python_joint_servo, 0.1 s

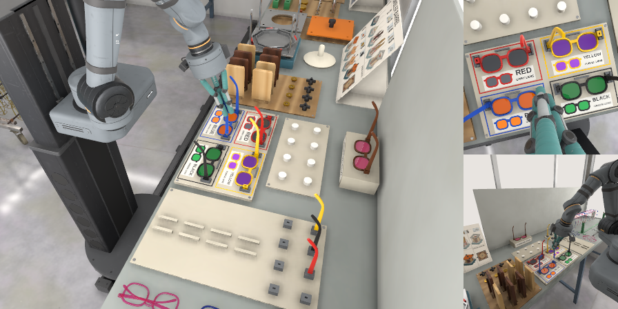R joints 43 -101 9 131 -43 40 43, 414 108 128, 35 -1 -94, 47 -86 19, 6. Torso joints 729. Camera 657 -666 768, -20 67 -72, 96 28 0
arm.servo_j([0.752, -1.765, 0.154, 2.278, -0.746, 0.698, 0.755])
arm.gripper.move(0.006)
torso.move(0.729)

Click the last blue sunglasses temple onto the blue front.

arm.servo_j([0.772, -1.835, 0.180, 2.277, -0.802, 0.681, 0.877])
arm.gripper.move(0.000)
torso.move(0.730)
